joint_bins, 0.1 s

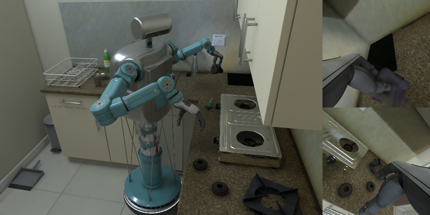R joints 59 75 -39 127 69 -79 39, 439 -320 1123, 0 0 -100, 99 14 0, 92, tips 15 -7 124, 21 101 125, 4 100 125. L joints -33 48 67 104 49 -79 19, 247 690 1023, 0 0 -100, -67 -74 0, 14, tips 28 -23 126, 22 -55 127, 6 -49 126. Torso joints 367. Base. Camera 804 -1198 1762, -44 75 -50, 88 48 -4

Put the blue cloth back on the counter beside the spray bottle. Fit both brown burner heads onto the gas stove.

128 128 128 128 128 128 128 246 128 128 128 128 128 128 128 128 128 128 125 130 126 121 127 136 1 128 128 128 128 128 128 128 128 128 128 128 128 128
